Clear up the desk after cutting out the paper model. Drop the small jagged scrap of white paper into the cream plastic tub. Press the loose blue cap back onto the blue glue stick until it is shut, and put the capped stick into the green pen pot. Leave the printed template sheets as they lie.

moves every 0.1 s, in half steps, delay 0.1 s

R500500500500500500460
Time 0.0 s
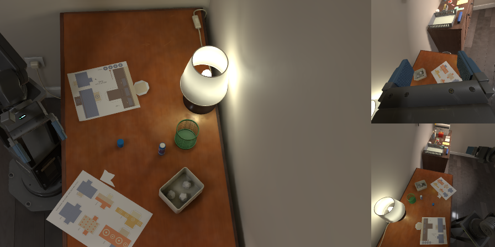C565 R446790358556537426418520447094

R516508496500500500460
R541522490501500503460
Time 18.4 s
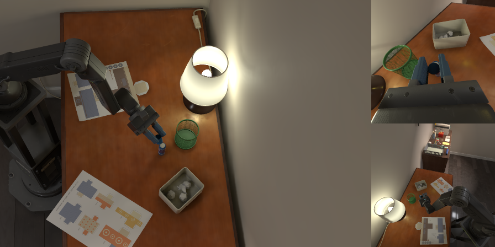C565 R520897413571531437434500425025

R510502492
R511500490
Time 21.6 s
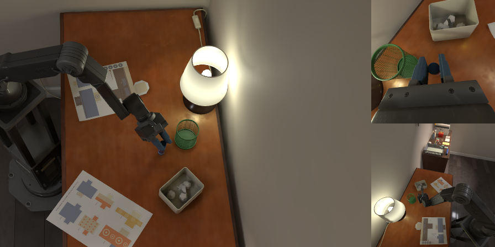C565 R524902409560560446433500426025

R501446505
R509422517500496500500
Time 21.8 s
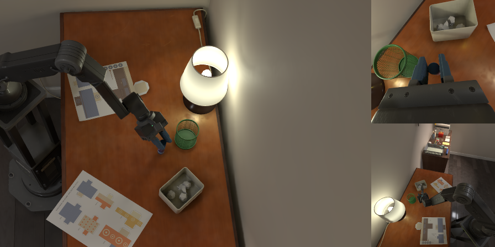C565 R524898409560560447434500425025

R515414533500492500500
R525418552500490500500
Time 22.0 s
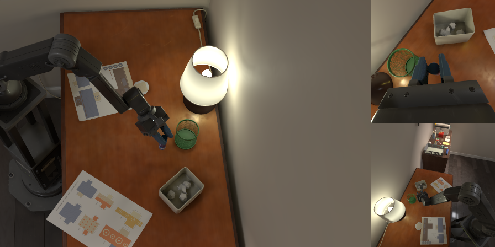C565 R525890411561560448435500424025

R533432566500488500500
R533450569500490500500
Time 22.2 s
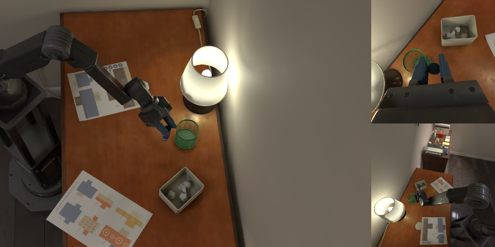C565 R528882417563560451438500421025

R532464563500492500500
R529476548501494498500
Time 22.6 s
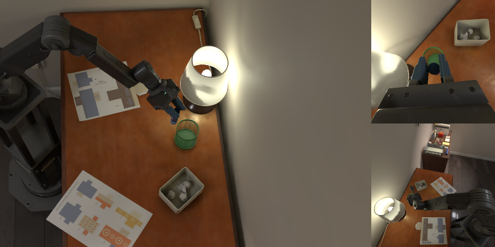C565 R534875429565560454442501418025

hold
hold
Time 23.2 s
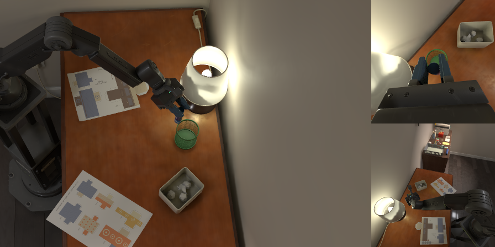C565 R539874428565560454443500418025

R548544466
R533568476
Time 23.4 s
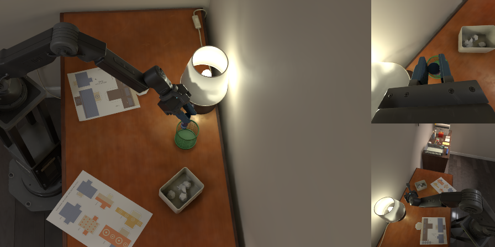C565 R544878424565561455443500418025

R515584490
R504584498
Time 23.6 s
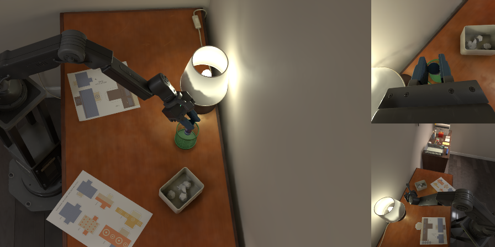C565 R548885422565560454443500418025

R500572500
R500552500
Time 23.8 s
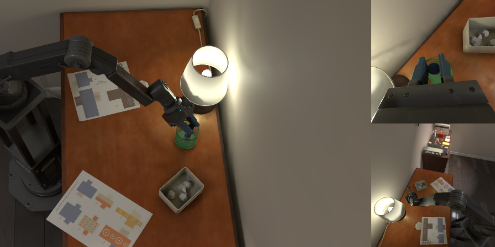C565 R548894421565560454443500418025

R499538502500498500500
R499520502
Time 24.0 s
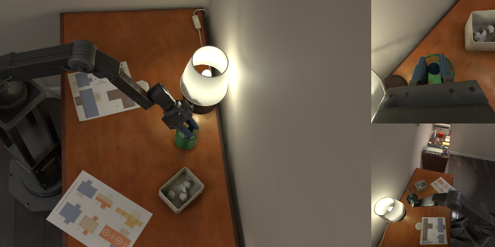C565 R548899422566560455443500418025

hold
hold
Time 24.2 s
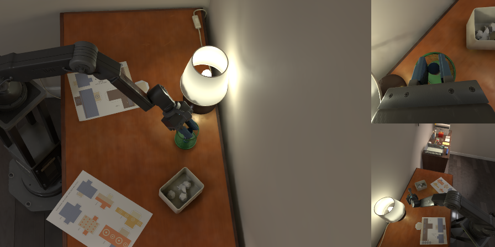C565 R548901422566560455443500417025

R500500500500500500510
R500500500500500500506
hold
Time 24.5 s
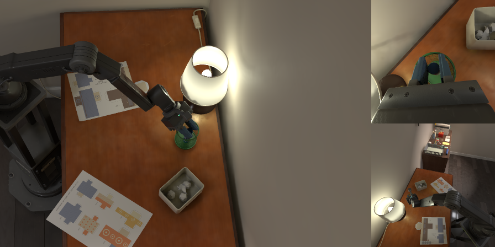C565 R548901422566560455443500417025

hold
hold
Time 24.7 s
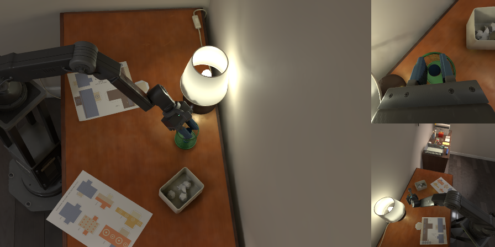C565 R548901422566560455444500417032

hold
R500494500
R497468501
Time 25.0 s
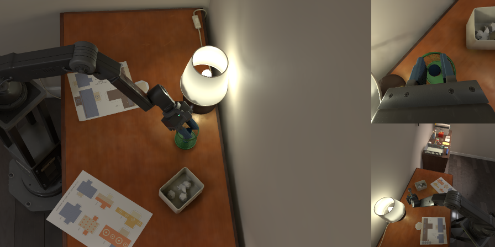C565 R548901422566560455443500417031

R491442504
R471428506
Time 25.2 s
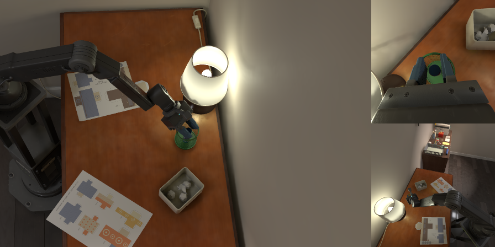C565 R547898422566560455443500418031

R449428507
R430440507
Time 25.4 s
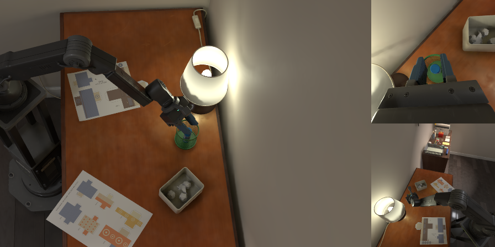C565 R545891422566560455444500417031

R421458506
R431474505
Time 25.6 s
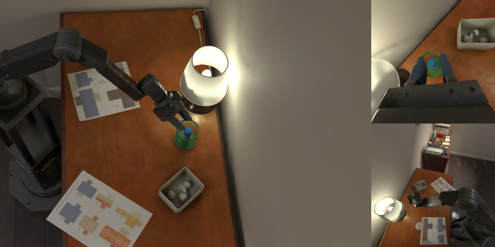C565 R538884423566560455444500417031

R450482502
R474492501
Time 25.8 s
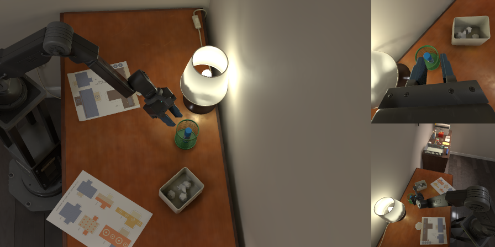C565 R530881424566560455444500417031

R491498499
hold
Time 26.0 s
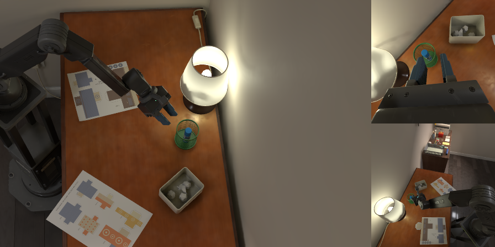C565 R527879424566560455444500417031

R500500500
hold
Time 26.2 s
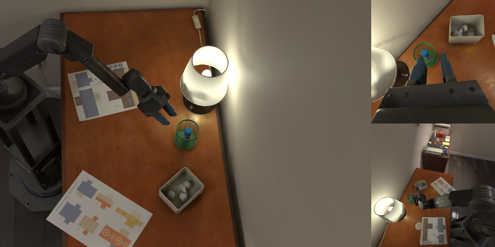C565 R527879424566560455443500418031

hold
hold
hold
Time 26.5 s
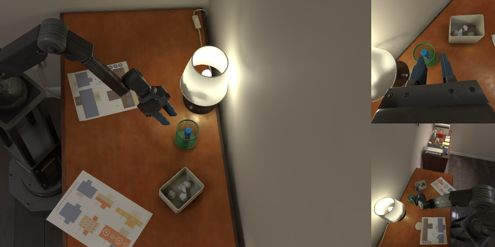C565 R527879424566560455443500418031

hold
hold
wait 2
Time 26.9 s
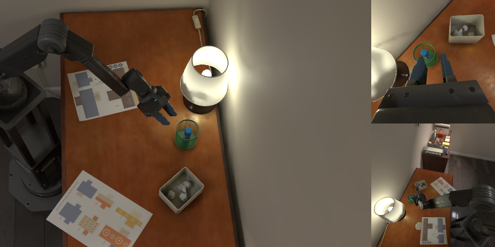C565 R527880424566560455443500417031

hold
hold
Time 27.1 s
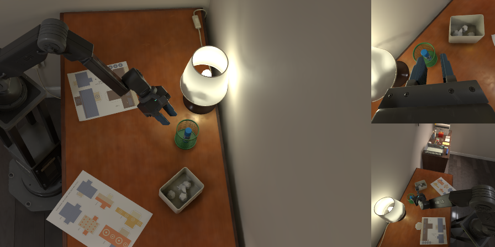C565 R527880424566560455443500417031

hold
hold
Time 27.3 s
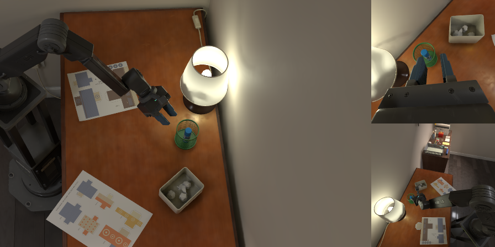C565 R527880424566560455443500417031

done
